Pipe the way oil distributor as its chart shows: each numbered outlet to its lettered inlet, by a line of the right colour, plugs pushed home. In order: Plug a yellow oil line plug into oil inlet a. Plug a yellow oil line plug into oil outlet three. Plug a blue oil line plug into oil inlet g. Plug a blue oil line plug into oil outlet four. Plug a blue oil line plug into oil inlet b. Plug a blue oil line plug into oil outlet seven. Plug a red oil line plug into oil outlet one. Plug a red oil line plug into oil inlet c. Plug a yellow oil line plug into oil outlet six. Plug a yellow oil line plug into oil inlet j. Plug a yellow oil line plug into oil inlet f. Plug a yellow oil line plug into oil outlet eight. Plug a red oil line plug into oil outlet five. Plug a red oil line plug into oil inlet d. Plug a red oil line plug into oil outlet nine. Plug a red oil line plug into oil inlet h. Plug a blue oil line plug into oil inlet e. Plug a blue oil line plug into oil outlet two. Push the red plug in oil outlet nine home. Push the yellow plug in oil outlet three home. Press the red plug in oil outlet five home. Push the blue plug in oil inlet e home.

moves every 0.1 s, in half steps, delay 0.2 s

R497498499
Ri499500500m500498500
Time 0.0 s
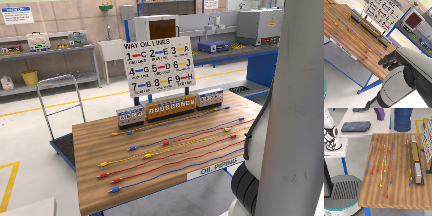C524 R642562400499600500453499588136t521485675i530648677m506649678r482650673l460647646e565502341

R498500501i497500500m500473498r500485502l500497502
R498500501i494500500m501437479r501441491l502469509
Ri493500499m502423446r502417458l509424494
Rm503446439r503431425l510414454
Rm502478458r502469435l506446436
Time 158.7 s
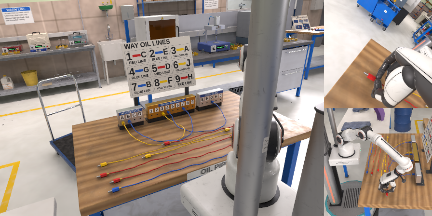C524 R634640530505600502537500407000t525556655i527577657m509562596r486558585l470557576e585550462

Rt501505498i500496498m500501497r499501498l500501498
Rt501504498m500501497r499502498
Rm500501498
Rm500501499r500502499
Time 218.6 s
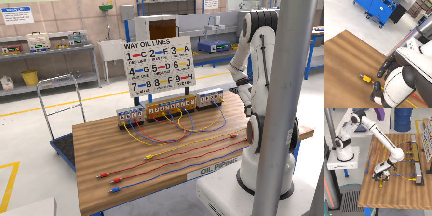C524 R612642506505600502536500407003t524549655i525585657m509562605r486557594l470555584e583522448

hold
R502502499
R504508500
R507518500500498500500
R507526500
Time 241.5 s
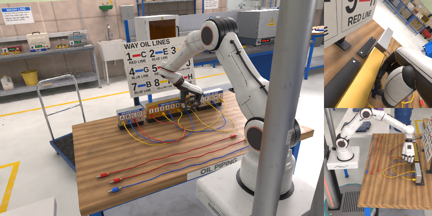C524 R535637541501600496592500540000t523555655i526575657m509564589r486561579l469559572e548525445

Rt502505498i501496498
Rt499500500i500499500
Rt500499500i500501500
R499498503t500498500i500502500
Rt501497500i500502500
Rt501497500i500503500
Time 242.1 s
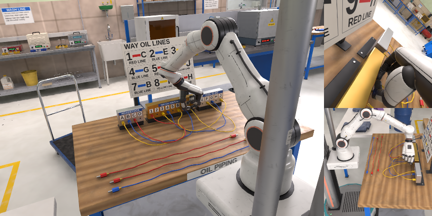C524 R534637542501600497592500540000t523555655i526576657m509564589r486561579l469559572e548525445

Rt501495499i499508499m500498506r500500504l501498504
Rt501497499i499508499m500497510r500498505l500498504
Rm500498512r500497510l501497508
Ri500501500m500500509l500499505
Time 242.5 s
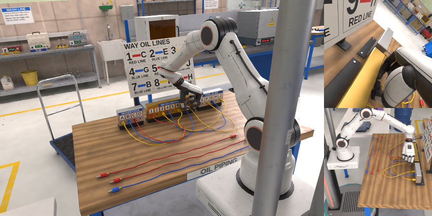C524 R534637542501600497592500540001t524550654i526582657m509562592r486560582l469558574e548525445

Rt501499501i500498500m499502505r500500505l500500505
R502498496t501499501m499500503r500500503l500500502
R505496490m500500502r500500503l501500502
R511490479m500500502l501500502
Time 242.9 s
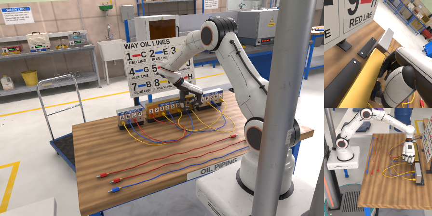C524 R534637542501600497592500540003t524550654i525585657m509562603r486558590l469557581e548525445

R517478468500506500500r500499502l501500502
R527464460500518500500
R532466454500528500500l501499501
R532478449503534501500t500501500
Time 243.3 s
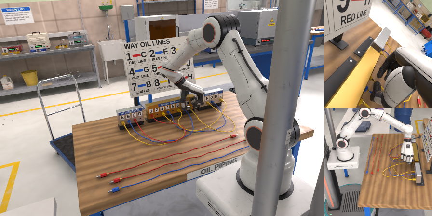C524 R537634537501600497593500537003t525549655i525584657m509562605r486557594l470556584e551521440

R528492447502538499500
R528496447500538500500
R531498448500538500500
R530498446499540498500
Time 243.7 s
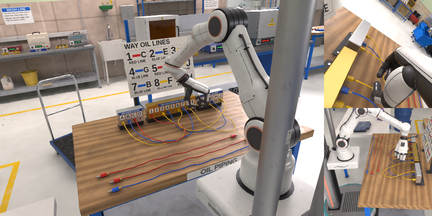C524 R543630526500600499599500511002t525550655i525584657m509562605r486557594l470555584e553517436

R528500447499540498500
R530502446500538500500
R530502446500538500500
R530502446499538498500
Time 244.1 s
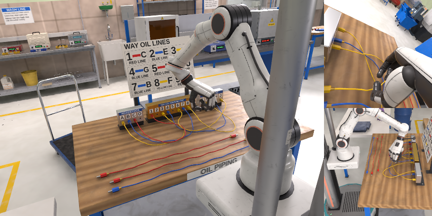C524 R549630515500600501598501482002t525550655i525584657m509562605r486557594l470555584e556515434

R528504447499540498500
R528504447499540498500
R530504446499538498500
R528504447500538500500
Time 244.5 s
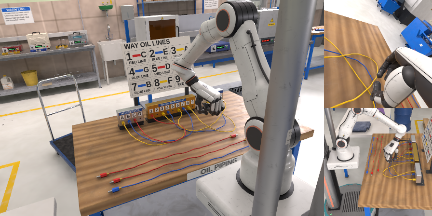C524 R555631503500600502589501454002t525550655i525584657m509562605r486557594l470555584e559513432

R528508447500538500500
R529508449501538497500
R530512450499538498500
R530516450499538498500
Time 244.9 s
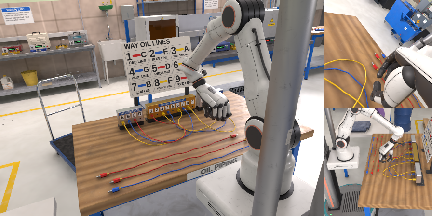C524 R561633492502600503572501431002t525550655i525584657m509562605r486557594l470555584e563511429

R529520456499536498500
R528524461499534498500
R523528469499528498500
R518528479500516500500
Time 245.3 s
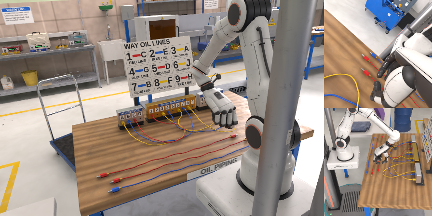C524 R567637482504600503549501413002t525550655i525584657m509562605r486557594l470555584e567510428

R510518489500506500500
R504506495
hold
hold
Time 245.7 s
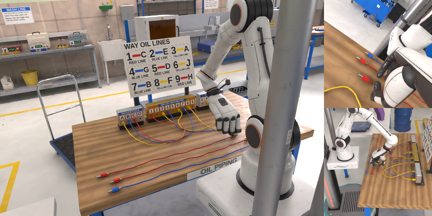C524 R571642478505600502539500408002t525550655i525584657m509562605r486557594l470555584e568510429

R504506502
R509514506498502501500
R511524507
R511530507500502500500
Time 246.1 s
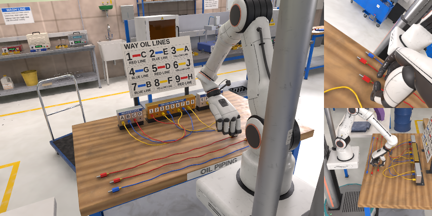C524 R571644478505600502539500408002t525550655i525584657m509562605r486557594l470555584e568511431

R508524505
R503516501
R502510499501500502500
R501504497
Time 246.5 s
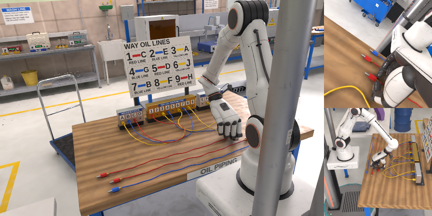C524 R573649480505600501538499407002t525550655i525584657m509562605r486557594l470555584e567514436

hold
Rt500499500i500500501
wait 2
R500498500t500504500i500496501
R500494500
R500494500t500505500i501495500
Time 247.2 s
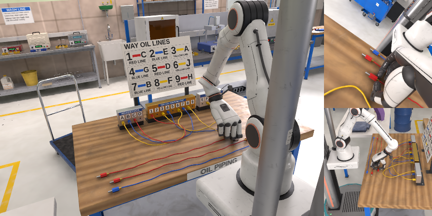C524 R573649479504600501538500407002t525549654i526584656m509562605r486557594l470555584e568513436

Rt500504500i501494499
hold
Rt500500499i500499499
Rt500502498i500498498m500500498r500501497l500500498
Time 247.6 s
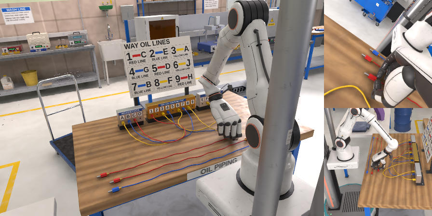C524 R573649480504600501538500407000t525555655i527578657m509562605r486557594l470555584e568513435

Rm500500496r500500496l500500496
R501494497i500497499m500500495r500500496
R501490497t500502499m500500495r500500496l501501497
R502480499t500503499i500497499m500500496r500501496l501501497
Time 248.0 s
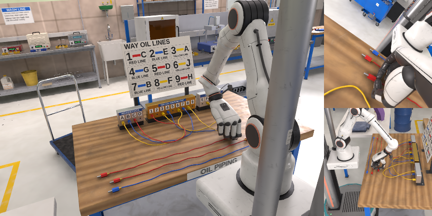C524 R573649480504600501538500407000t525555654i527576655m509562602r486557591l470556581e568513435

R500470500i500498499m500500496r500501496l501501497
R500462500m500500496r500501496l500501497
R502464499t501504499i501497499m500500496r500501496l500501497
R502478499t501505498m500500496r500501496l500501497
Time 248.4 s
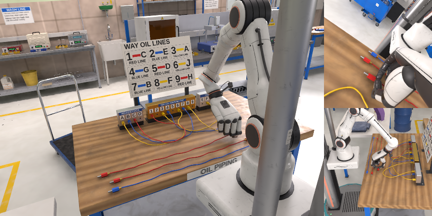C524 R573643479504600502538500407000t524555654i526576656m509562597r486557586l470557578e569511431

Ri501495498m500501496l500501497
Ri500496498m500501497r499501497
Rt500503499i500497499m500501497r499502498l500501498
R499498498m500501499l500501499
